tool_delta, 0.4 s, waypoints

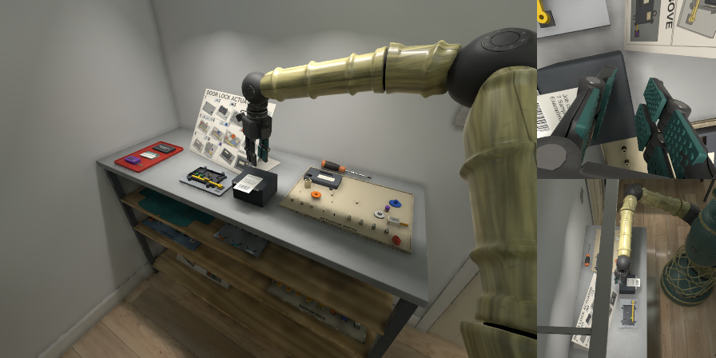R -39 364 688, -3 99 10, 83 -3 56, 32. Base. Camera 490, 0 55 83, 100 0 0

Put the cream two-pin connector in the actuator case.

R407637510497507544500 B500500500
